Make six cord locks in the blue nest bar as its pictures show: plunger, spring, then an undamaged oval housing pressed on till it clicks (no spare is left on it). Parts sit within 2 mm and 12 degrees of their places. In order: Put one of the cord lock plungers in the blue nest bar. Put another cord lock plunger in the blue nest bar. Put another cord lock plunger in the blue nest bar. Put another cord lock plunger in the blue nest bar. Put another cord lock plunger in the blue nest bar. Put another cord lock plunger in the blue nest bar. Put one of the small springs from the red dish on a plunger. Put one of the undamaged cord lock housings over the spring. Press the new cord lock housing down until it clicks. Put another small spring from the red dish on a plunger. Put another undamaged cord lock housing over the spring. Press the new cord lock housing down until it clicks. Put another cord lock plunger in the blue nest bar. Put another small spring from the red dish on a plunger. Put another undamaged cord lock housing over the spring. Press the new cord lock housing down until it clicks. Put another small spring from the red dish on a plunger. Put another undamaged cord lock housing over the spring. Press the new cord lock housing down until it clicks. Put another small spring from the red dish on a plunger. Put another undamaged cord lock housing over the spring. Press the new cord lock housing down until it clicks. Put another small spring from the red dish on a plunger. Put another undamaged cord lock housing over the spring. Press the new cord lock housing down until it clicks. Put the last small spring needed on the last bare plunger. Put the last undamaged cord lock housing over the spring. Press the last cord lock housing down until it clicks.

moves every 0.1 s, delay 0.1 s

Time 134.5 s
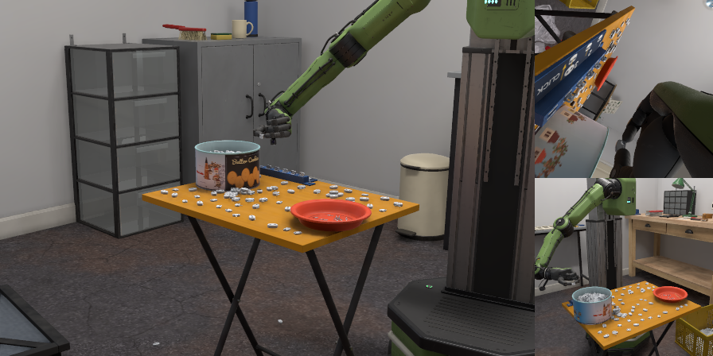C513 R497584711433508426574497432004t518533606i518559608m506544570r490541562e559526747

R499523500e500522500
R499524500e500523500
R499524501e500523500
R499522500e500522500
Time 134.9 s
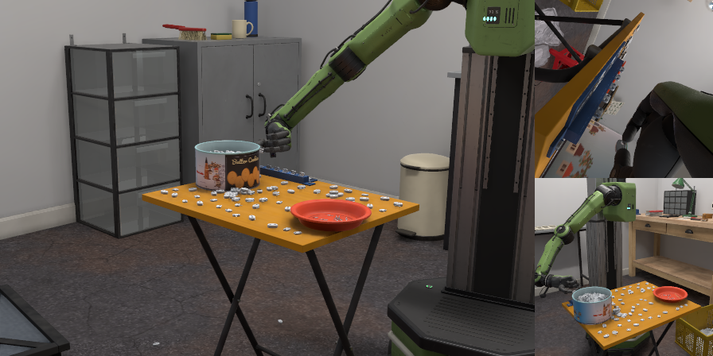C513 R497593711433508426574497432004t518533606i518559608m506544570r490541562e559536747

R499516500e498519500
R499509500e498512500
R500503500
hold
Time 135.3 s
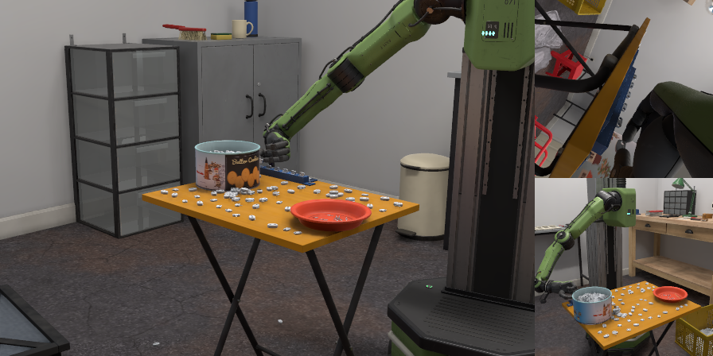C513 R496599711434508426574497433004t518533606i518559608m506544570r490541562e558544747

hold
hold
hold
R501503500502500499500
R501505500503501497500
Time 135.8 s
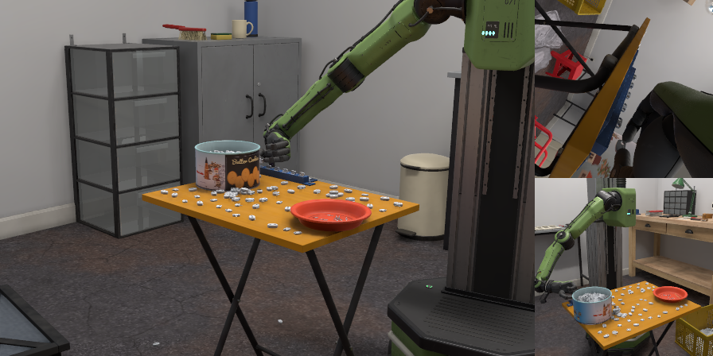C513 R496599711434508426574497433004t518533606i518559608m506544570r490541562e558544747

R500504500
hold
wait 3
R500500499501500500500
hold
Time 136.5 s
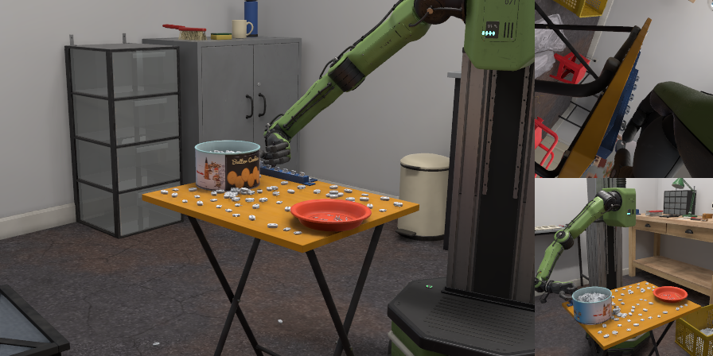C513 R496601711433511426574497433004t518533606i518559608m506544570r490541562e558543748

R500500500
hold
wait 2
R500502500
R500504500
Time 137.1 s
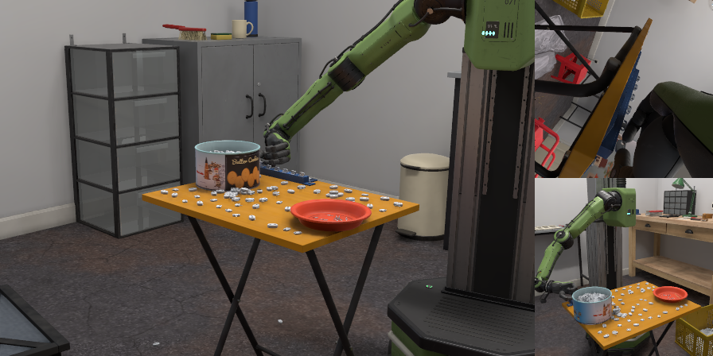C513 R496601711433512426574497433004t518533606i518559608m506544570r490541562e558543748

hold
hold
Rt499500500r500499501
Ri500499499
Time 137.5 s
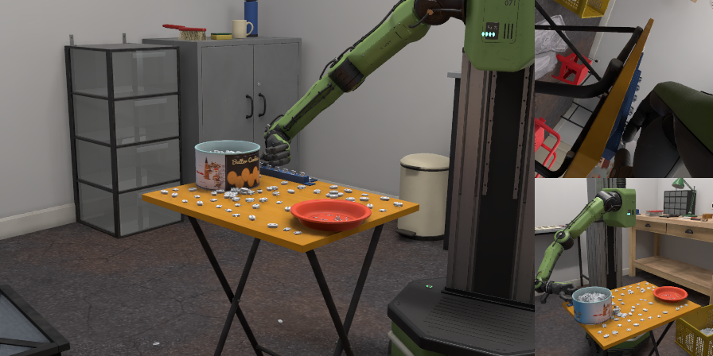C513 R496602711433512427573497432004t518533606i518559608m506544570r490541562e558544748

Rt500499500i500501500r500501500
Rt501498500i500502500r500501499
Rt501497500i500504500
Rt500499500i499504500m500500502r500499502
